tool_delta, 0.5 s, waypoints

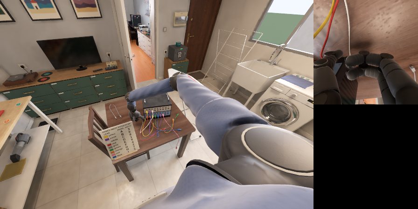R -213 935 732, 3 98 18, -100 2 4, 29, tips 0 -76 177, 15 -25 119, -15 -25 119. Base. Camera 1737, 0 69 72, 100 0 0

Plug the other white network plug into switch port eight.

R505501532500500500501t500500500i500500500m500500500 B500500500
